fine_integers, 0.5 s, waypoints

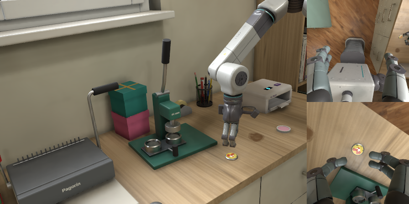R 396 -553 62, 0 0 -100, 86 50 0, 46, tips 0 -32 130, 12 31 130, -12 31 130. L 412 -53 514, 0 0 -100, 0 -100 0, 126, tips 0 75 145, 12 -74 147, -12 -74 147. Camera 1069 34 573, -50 -79 -37, -82 56 -9
39572,-55347,6222,15660,27231,-37,4648,0,-3226,12966,1151,3132,13028,-1152,3132,13028,41205,-5296,51408,-31403,-13,36,12610,0,7514,14545,1151,-7404,14655,-1151,-7405,14655

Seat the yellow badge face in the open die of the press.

39585,-55480,571,15661,27234,-34,4676,0,-3213,12956,1152,3151,13005,-1151,3151,13005,41210,-5317,51408,-31402,-14,37,12610,0,7514,14545,1151,-7405,14655,-1151,-7405,14655
